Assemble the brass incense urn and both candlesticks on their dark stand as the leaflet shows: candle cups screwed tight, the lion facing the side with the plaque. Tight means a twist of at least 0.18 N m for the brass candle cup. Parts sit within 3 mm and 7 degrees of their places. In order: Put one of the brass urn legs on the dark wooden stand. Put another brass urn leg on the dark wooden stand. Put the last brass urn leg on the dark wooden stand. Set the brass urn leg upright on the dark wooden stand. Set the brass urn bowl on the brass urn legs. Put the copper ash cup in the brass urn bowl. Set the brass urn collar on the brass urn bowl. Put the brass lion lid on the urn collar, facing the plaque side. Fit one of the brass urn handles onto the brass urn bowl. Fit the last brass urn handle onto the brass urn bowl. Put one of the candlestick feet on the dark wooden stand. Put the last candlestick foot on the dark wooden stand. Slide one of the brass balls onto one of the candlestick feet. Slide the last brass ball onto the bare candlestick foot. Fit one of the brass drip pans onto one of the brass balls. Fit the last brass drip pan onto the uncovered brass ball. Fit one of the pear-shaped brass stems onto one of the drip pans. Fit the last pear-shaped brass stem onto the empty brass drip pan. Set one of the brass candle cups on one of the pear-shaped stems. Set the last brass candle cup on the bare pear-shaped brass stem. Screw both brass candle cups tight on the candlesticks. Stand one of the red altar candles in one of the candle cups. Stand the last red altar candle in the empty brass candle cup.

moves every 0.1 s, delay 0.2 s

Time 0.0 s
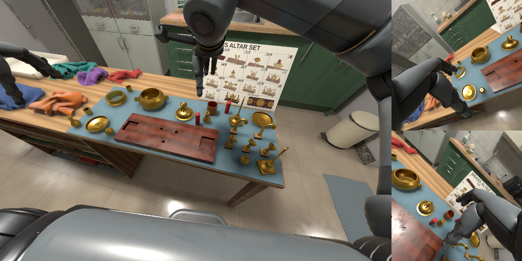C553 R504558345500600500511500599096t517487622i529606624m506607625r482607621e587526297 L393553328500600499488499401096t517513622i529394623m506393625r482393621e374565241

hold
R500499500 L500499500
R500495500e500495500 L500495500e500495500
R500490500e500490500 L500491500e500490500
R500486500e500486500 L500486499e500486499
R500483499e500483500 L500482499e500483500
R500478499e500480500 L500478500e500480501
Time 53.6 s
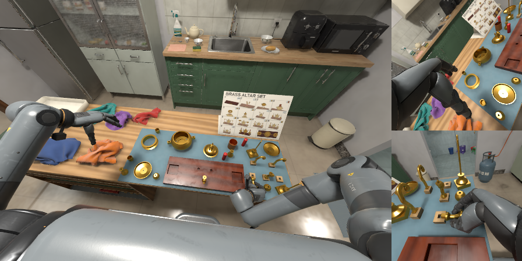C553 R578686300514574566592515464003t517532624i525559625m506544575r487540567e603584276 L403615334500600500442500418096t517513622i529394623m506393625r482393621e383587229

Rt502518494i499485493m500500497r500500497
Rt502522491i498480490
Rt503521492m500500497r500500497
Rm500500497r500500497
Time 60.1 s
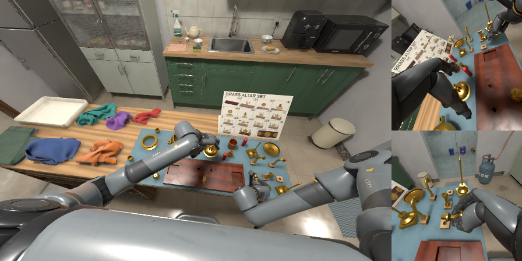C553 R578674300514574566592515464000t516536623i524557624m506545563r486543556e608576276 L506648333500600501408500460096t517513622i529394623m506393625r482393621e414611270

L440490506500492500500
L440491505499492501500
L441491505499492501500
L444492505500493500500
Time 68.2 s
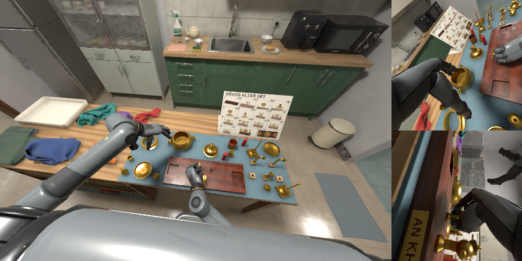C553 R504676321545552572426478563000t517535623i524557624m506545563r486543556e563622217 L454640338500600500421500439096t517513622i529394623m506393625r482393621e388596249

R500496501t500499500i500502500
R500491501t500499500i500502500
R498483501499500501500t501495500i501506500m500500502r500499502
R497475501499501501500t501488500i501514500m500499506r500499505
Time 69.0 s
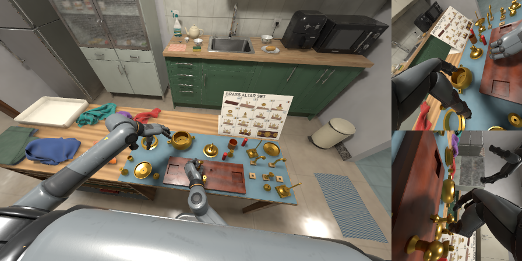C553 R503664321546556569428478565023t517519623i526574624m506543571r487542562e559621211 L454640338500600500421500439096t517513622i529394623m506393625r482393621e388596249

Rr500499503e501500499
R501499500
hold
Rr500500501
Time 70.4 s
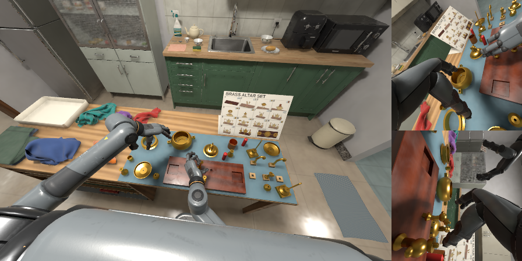C553 R504661321547557567430479568096t517489622i529601625m506602625r487540567e559621210 L454640338500600500421500439096t517513622i529394623m506393625r482393621e388596249

hold
hold
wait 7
R508499499498502502500t500507502i500499500m500498500e506499500
R519499498496505504500t500515502i499494500m500493499e512498499
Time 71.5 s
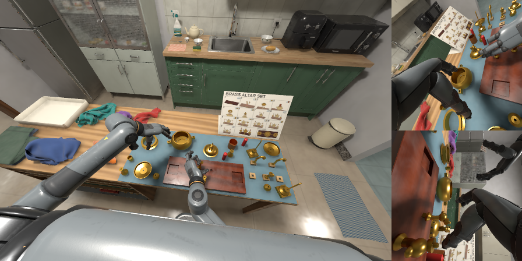C553 R504661321547557567430479568096t517487621i529604624m506607625r487540567e559621210 L454640338500600500421500439096t517513622i529394623m506393625r482393621e388596249

R533498497493508506500t500518502i499490500m500488500e512496491
R545498496490511508500t500514501i499490500m500488500
R552498496489513510500t500512500i499490499m500488500
R555498496489513510500t500513500i499489500m500488500
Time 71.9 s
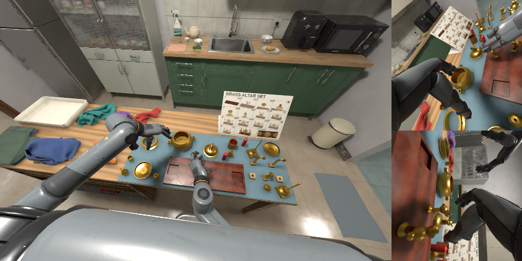C553 R515660319548566558438480575077t517503624i528594625m506598625r487540567e564619206 L454640338500600500421500439096t517513622i529394623m506393625r482393621e388596249

R556497495490514511500t499513500i499489500m500488500
R557498495490514512500t499505500i499488500m500488500
R557498495490514512500t500502500i499490500m500488500
R557498495491514512500t500502500i500495500m500495500e520493495
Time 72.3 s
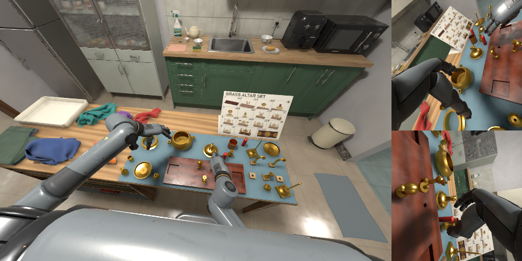C553 R542660316544583534460485590045t517518624i526579625m506581625r487540567e568615198 L454640338500600500421500439096t517513622i529394623m506393625r482393621e388596249

R557499495492514513500i500497500m500496500
R558499495493514514500i500498500
R558498495493514514500t501507499i500495499m500495499r500500498
R557499495494514514500t500501500i500500499m500499500r500500499
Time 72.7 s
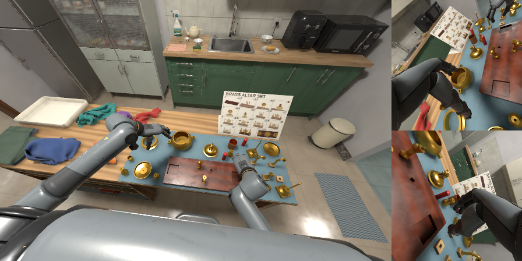C553 R563660314532593517479490597038t517520624i526573625m506574625r487540567e578612196 L454640338500600500421500439096t517513622i529394623m506393625r482393621e388596249

R556500495495514514500i500501500r500500501
R554502494496513514500r500500501
R547504495497511512500
R537506496498509509500
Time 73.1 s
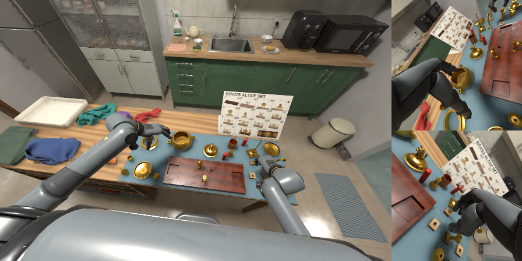C553 R590660310511599503503496600035t517521624i526572624m506572625r487540567e587607195 L454640338500600500421500439096t517513622i529394623m506393625r482393621e388596249

R524506497499505506500
R513505498499503503500
R506503499
hold
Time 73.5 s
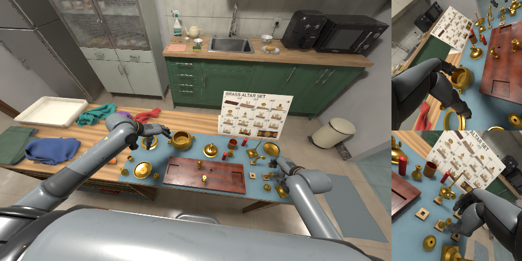C553 R601663309501600501512499599035t517521624i526573625m506572625r487540567e592604196 L454640338500600500421500439096t517513622i529394623m506393625r482393621e388596249

hold
hold
R500504500
R500509501
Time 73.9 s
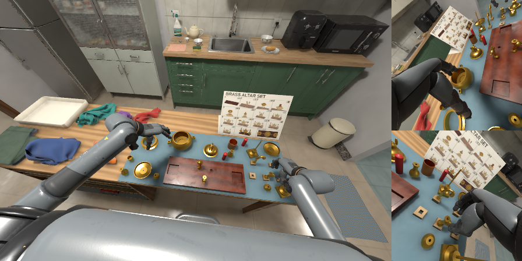C553 R602663309500600500513500599035t517521624i526573625m506572625r487540567e592604196 L454640338500600500421500439096t517513622i529394623m506393625r482393621e388596249

R500514501500499500500
R501517500
R501519500
R500518500
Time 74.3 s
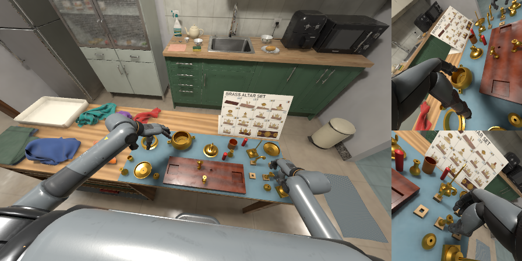C553 R603670309500600500512500599035t517521624i526573625m506572625r487540567e591605197 L454640338500600500421500439096t517513622i529394623m506393625r482393621e388596249

R500513500
R500508500t500505500i500497500m500497500
R500504500t500507500i500495500m500495500
Rm500495500
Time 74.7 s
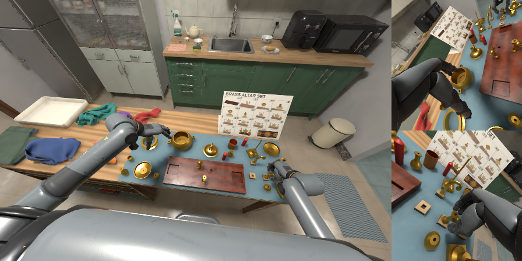C553 R603675309500600500512500599034t517522624i526572625m506572625r487540567e590607198 L454640338500600500421500439096t517513622i529394623m506393625r482393621e388596249

Rt500505500i500495500m500495500
Rt500505500i500495500m500495500
Rt500505500i500495500m500495500
Rt500500499i500495500m500495500
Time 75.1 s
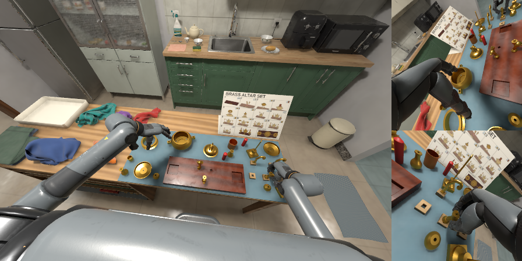C553 R603675309500600500512500599020t517529624i525566625m506565625r487540567e590607198 L454640338500600500421500439096t517513622i529394623m506393625r482393621e388596249

Ri500495500m500499500
Rt500506498i500499499m500498499
Rt501515497i500497499m500496498r500500498
Rt502517496i500496498m500495497r500500497
